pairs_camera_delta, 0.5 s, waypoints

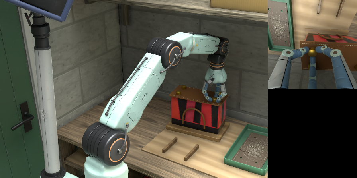R 361 42 1682, 5 90 44, -54 -35 77, 21, tips 0 -19 146, 17 9 145, -15 10 145. Base. Camera 990, -5 -90 -44

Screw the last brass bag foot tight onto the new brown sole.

position x=-1 y=+1 z=+0 rotation rx=+2.9 ry=+58.3 rz=+28.8 grip=-14 thumb thumb_x=+0 thumb_y=+9 thumb_z=-4 index index_x=-10 index_y=-7 index_z=-5 middle middle_x=+9 middle_y=-8 middle_z=-5 | base forward=+0 left=+0 turn_left=+0.0
